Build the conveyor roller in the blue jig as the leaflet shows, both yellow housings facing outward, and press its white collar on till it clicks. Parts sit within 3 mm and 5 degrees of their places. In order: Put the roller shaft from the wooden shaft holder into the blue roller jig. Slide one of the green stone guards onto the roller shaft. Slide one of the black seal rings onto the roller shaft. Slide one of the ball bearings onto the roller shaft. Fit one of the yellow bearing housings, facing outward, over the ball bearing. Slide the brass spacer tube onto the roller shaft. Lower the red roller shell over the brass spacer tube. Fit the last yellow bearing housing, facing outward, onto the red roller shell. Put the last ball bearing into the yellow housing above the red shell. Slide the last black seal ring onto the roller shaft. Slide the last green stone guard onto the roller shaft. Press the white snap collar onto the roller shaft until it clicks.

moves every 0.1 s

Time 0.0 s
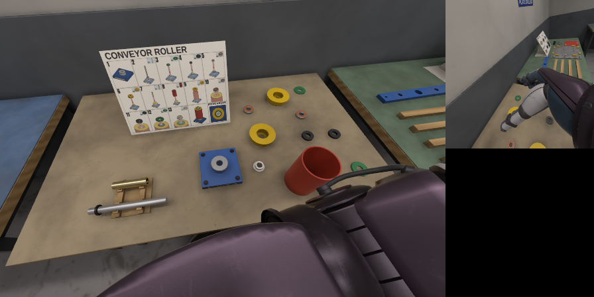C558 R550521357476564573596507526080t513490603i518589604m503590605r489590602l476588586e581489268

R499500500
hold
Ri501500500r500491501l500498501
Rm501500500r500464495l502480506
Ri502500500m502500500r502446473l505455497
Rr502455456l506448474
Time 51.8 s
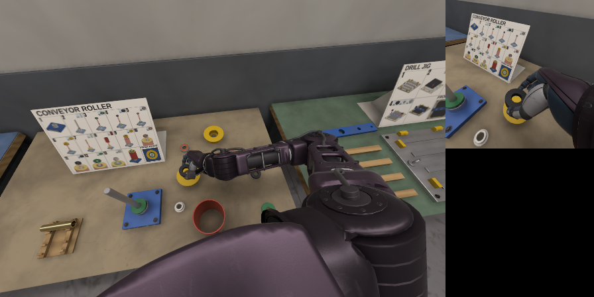C558 R468628306448583480463499593025t513513604i512565605m505537553r492536547l482535543e566594305

R456464488500484500500e457486528
R456464488500484500500
R456464487500484500500
R455464487499484500500
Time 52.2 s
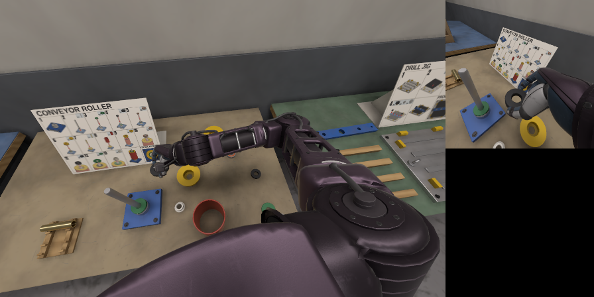C558 R447611299456584468440499580025t513513604i512565606m505537553r492536547l482535543e547588316

R454466485500483500500
R454472480500482500500e451476511
R454478474500482500500e451478506
R455487470500482500500t500519497
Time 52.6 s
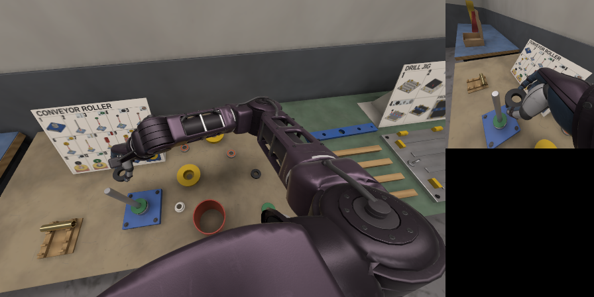C558 R428600290466584457421500562025t513513604i512565606m505537553r492536547l482535543e526579321

R459495469500483500500
R472507478500488500500
R486515488500494500500
R496513496
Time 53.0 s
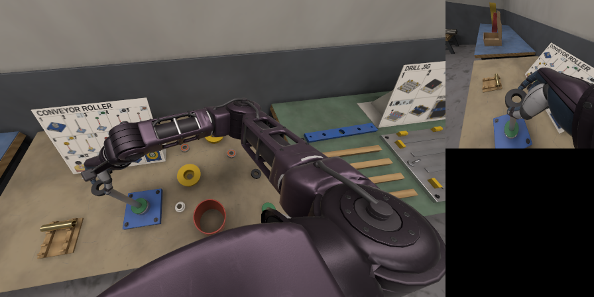C558 R419603282474584452413501549026t512513605i513565605m505537553r492536547l482535543e513578318

R500505499500500501500t501513498i502486498l500500499
Rt501509499i501491499
hold
Rt501509499
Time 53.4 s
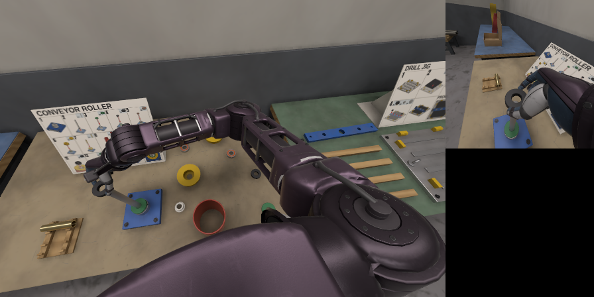C558 R419604283473584452413500549026t513512605i513566606m505537553r492536547l482535542e513579318

Rm500500501l500500501
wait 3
R500500498
hold
R500500498
hold
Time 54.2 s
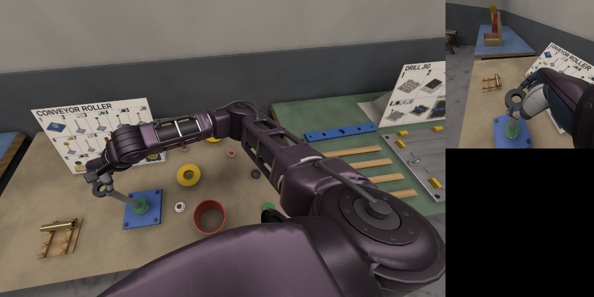C558 R419604282473584452413500549026t513512605i513566606m505537554r492536547l481535543e513579318

hold
R500500499
R500501499
R500506499
R500511500499500500500
R500511500
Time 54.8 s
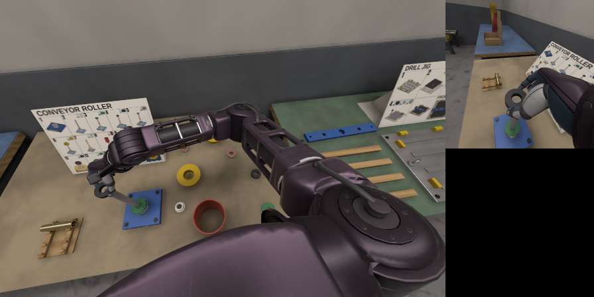C558 R419606282473583452413501549026t513512605i513566606m505537554r492536547l481535543e513580317

R500510499
R500510499
R500512499
R500520499
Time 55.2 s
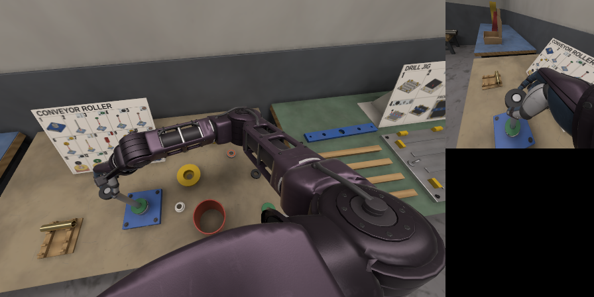C558 R419611282473583451413501549026t513512605i513566606m505537554r492536547l481535543e514583316

R499530499
R500538500e504516492
R500543499
R500545499
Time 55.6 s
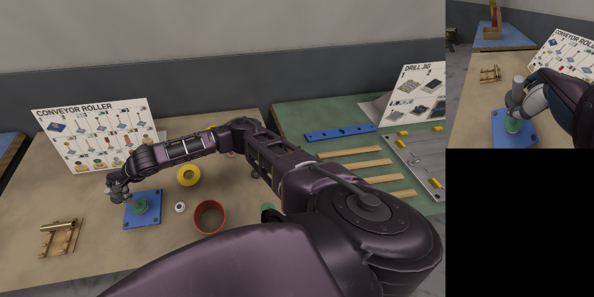C558 R419626282473583451413501549026t513512605i513566606m505537554r492536547l481535543e516590313

R500544499t502511498i501489498
R500544499t502513498i501487498m500500499
R500543499t501515497i501485497
R500539499t501517497i502484497
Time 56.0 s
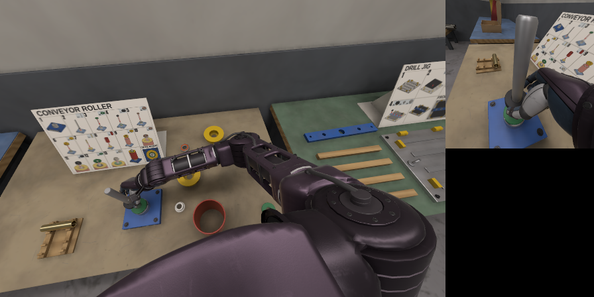C558 R419645282473583451413501549026t514513605i513565605m505538553r492536547l481535543e516599307

R500532500t501519496i502482496l501500499
R500524500i502481496
R500516499t501519496
R500508499t500516497i501484497e497499500
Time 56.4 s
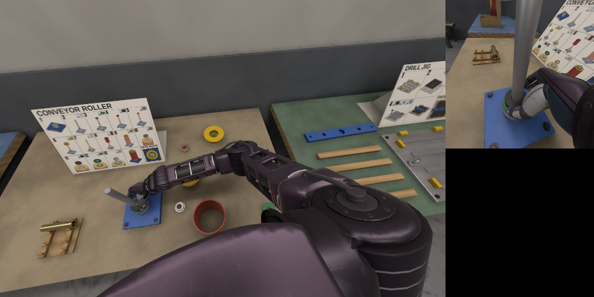C558 R419655282473583451413501549026t514513604i512565605m505537553r492536547l482535542e516602303

Rt500511499i501489499e498497502
Rt500508499i501491499
Rl500500501
Rt500507499i501493499
Rt500502500i500497500l500500501
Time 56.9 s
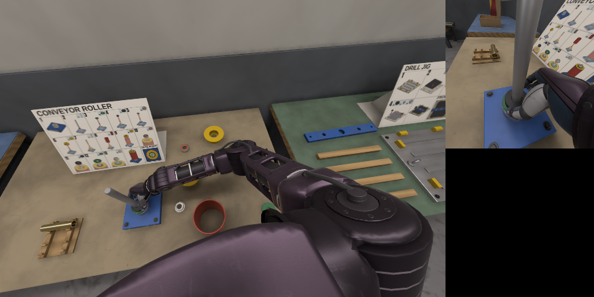C558 R419656282473583451413501549026t513513604i512566605m505537553r492536547l482535543e515602303

Rt500499500i500501500l500500499
Rt500497500i500503500l500500499
Rt500495500i500505500
Rt500489500i500511500m500499504r500500501l501498502
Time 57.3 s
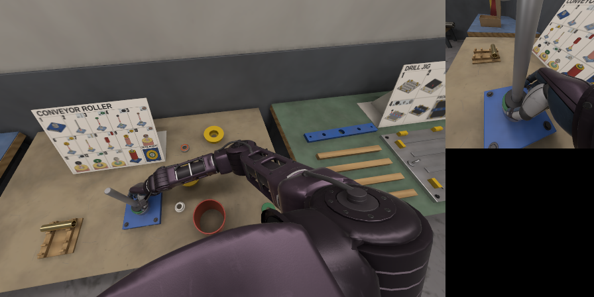C558 R419656282473583451413501549031t513510604i512569606m505537553r492536547l481535542e515602303

Rt499491500i500508500m500498506r500498505l501498505
Rt499495500m500498506r500499504l500499504
R500498501m500500505l500500502
R502490505m500501504r500498503l500500503
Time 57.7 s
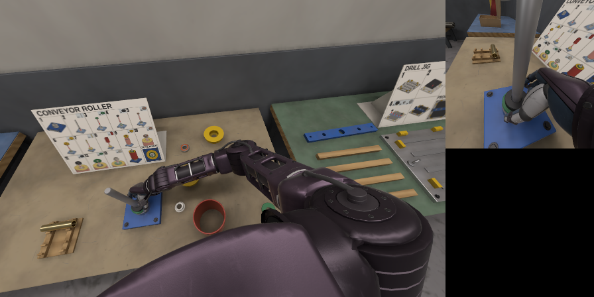C558 R419656283473583451413501549042t513502605i512577606m505535559r492535551l482533546e515602304

R506481511r500498503l501500503
R512477521500502500500r500499503
R518477532500504500500m500500501
R522488539500509500500l500500501
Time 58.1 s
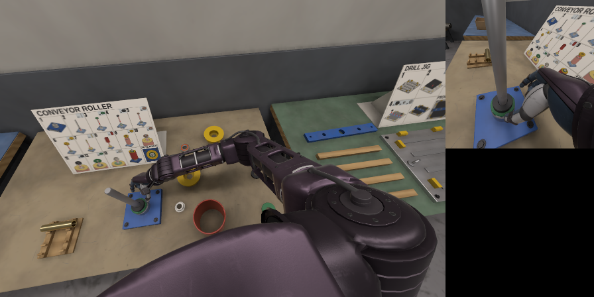C558 R424647292471583453415500552042t512502605i512577606m505536562r492533554l482533549e522596310

R523500541500514500500r500501501
R524507541500517500500
R524509541500518500500
R524510541500519500500
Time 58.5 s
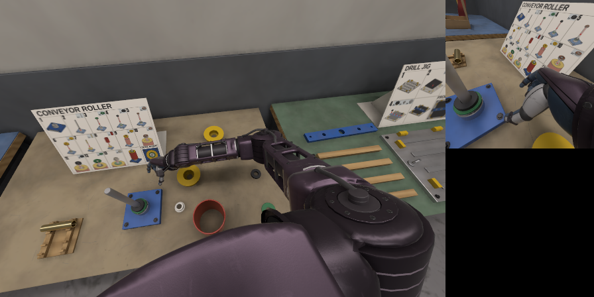C558 R434648309461583460429500570042t512502605i512577606m505536562r492534555l482533550e533599310

R524510542500519500500
R523510542501518500500e517506495
R523509542501518500500e514505495
R523509541501518500500e512506494
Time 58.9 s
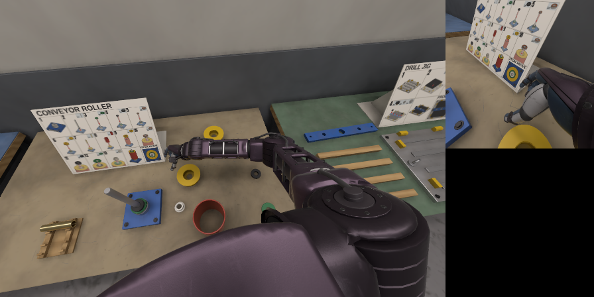C558 R443652328452583472450500586042t512502605i512577606m505536562r492534555l482533550e541601307

R523509541500519500500e509506493
R522509540500518500500e505506494
R520508536501516500500e502505495
R516507529501513500500
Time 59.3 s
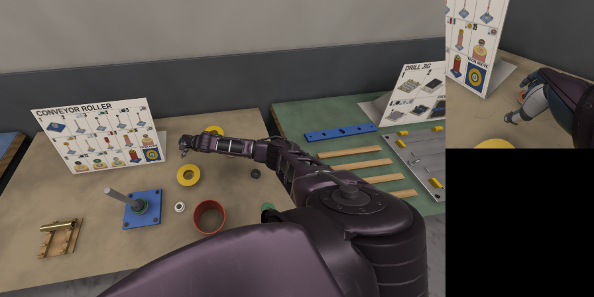C558 R453656345446583485473500596042t512502605i512577606m505536562r492534555l482533550e544603305

R511504520501510500500
R505502510
R501500502500502500500
hold
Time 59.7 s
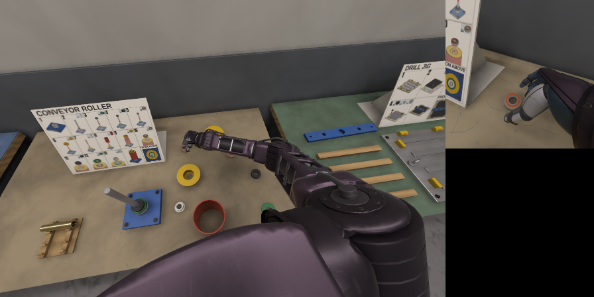C558 R456658351445583490482500598042t512502605i512577606m505536562r492534555l482533550e543604304

hold
hold
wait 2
R494509505
R489518510
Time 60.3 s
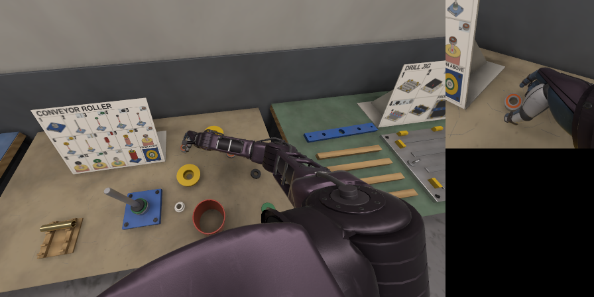C558 R454660353445583490482500598042t512502605i512577606m505536562r492534555l482533550e541604304

R489521510
R493520507
R497518503
R499515500
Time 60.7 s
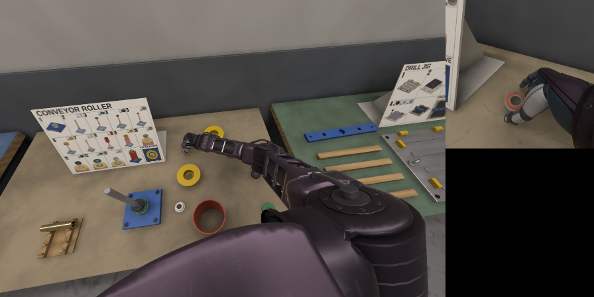C558 R452668355445583490482500598042t512502605i512577606m505536562r492534555l482533550e533605304

R500510499
hold
hold
R499499499
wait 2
R499499499
hold
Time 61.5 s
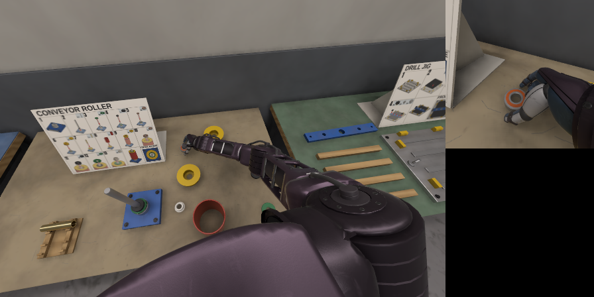C558 R452670355445583490482500598042t512502605i512577606m505536562r492534555l482533550e531606303

R499499499
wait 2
Rt500504500i500496500
hold
Ri500496500
Rt500503500i500496500
Rt500503500i500496500
